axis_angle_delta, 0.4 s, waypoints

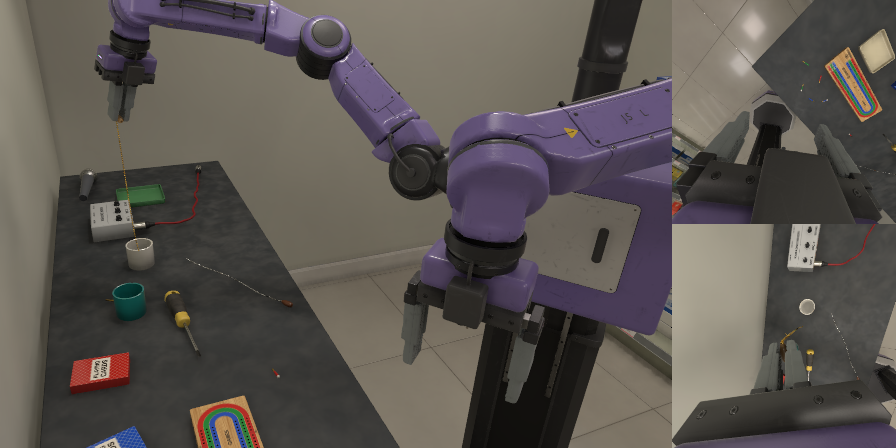R 235 -813 387, 8 -30 -95, -92 34 -19, 11. L 513 -34 318, 0 0 -100, 0 -100 0, 94. Base. Camera 954 51 683, -79 -42 -45, -48 88 4

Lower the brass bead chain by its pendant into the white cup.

right position: -4.2 -3.2 -0.2; rotation: -0.99 0.12 -0.07 4.9; gripper: 0.0
left position: 0.0 0.0 0.0
base: 0.0 0.0 0.0
